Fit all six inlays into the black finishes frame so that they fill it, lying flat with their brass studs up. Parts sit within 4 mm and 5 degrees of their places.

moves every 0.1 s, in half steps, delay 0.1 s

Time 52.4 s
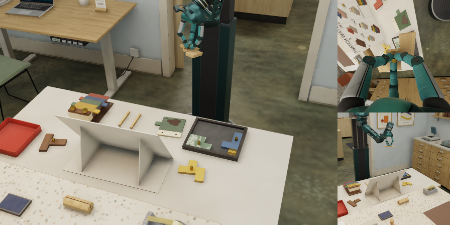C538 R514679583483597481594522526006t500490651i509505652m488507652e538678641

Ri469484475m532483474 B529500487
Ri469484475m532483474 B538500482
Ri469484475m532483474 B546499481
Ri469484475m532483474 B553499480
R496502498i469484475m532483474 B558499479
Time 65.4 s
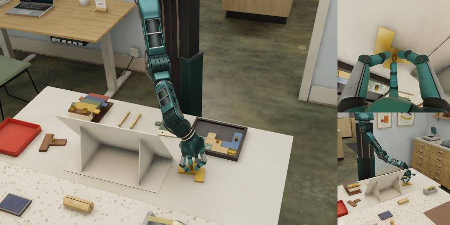C538 R513779515500600500406500533021t500483653i516509653m482510652e483701583

Rt500506500i495497500m504498500
Rt500506500i495497500m504498500
Rt500501499i499499499m504498500
Rt500500499m504497500
Rm502499500
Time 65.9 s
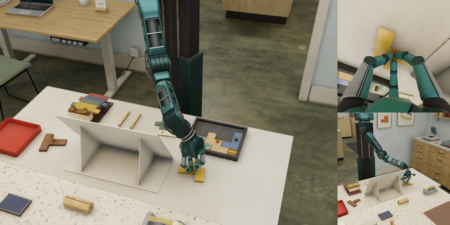C538 R513779515500600500406500533010t500488653i512507654m487507653e483701583

Rt500513494i485491492m511494493
Rt500521490i475486485m520488486
Rt500521489i474485483m522487484
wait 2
R500482500
R500462500
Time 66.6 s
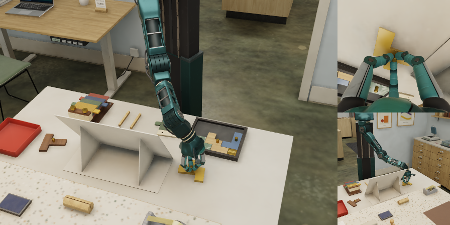C538 R513779515500600500406500533006t500491652i511506653m489506652e483701583

R502436500
R507422511t500520488i474484481m523487483
R525438545500504500500t500523486i471483478m526485480
R545468582502508502500t500525484i469481475m529484477
R555488603502510502500t500526483i468481473m530483475
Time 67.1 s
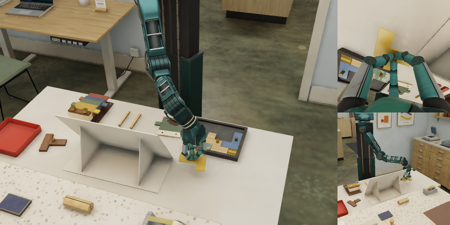C538 R516764519500600500406500535006t500491652i511506653m489506652e483707590

R556492607500510500500i468481473
R554494607500510500500i468481473
R554496607502508500500
R553498606502508498500
R551502604500508498500
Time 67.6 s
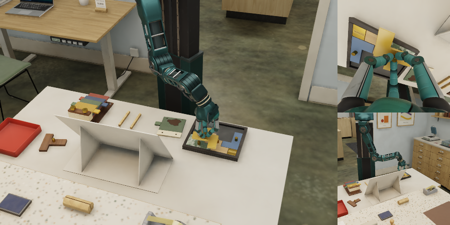C538 R531762548499600500410499543006t500491652i511506653m489506652e485717613

R544510595500508498500
R536520578500506498500
R519532544
R506540515
R500534500502500498500
